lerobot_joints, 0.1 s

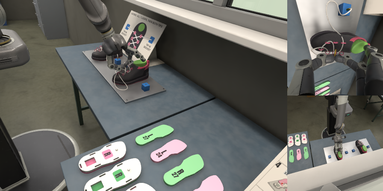R joints 34 23 6 127 -11 5 -11, 540 -254 114, 40 -19 -90, 90 -12 43, 0, tips 0 -13 159, 30 96 176, 0 8 159, -30 95 176. Torso joints 755. Base. Camera 50 -923 532, 56 59 -58, 76 -64 9
{"j1.pos": 33.8, "j2.pos": 23.2, "j3.pos": 5.8, "j4.pos": 126.6, "j5.pos": -10.9, "j6.pos": 4.7, "j7.pos": -11.1, "grip.pos": 0, "thumb_x.pos": 0.0, "thumb_y.pos": -13.0, "thumb_z.pos": 158.6, "index_x.pos": 30.3, "index_y.pos": 95.6, "index_z.pos": 176.3, "middle_x.pos": 0.0, "middle_y.pos": 8.2, "middle_z.pos": 159.0, "ring_x.pos": -30.3, "ring_y.pos": 94.7, "ring_z.pos": 176.1, "t1.pos": 754.5, "forward.pos": 0.0, "left.pos": 0.0, "turn_left.pos": 0.0}

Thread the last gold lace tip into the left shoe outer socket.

{"j1.pos": 29.5, "j2.pos": 23.8, "j3.pos": 2.5, "j4.pos": 126.3, "j5.pos": -12.9, "j6.pos": 3.9, "j7.pos": -11.7, "grip.pos": 0, "thumb_x.pos": 0.0, "thumb_y.pos": -5.0, "thumb_z.pos": 153.4, "index_x.pos": 30.3, "index_y.pos": 95.2, "index_z.pos": 176.5, "middle_x.pos": 0.0, "middle_y.pos": -2.6, "middle_z.pos": 153.1, "ring_x.pos": -30.3, "ring_y.pos": 94.6, "ring_z.pos": 176.1, "t1.pos": 754.5, "forward.pos": 0.0, "left.pos": 0.0, "turn_left.pos": 0.0}
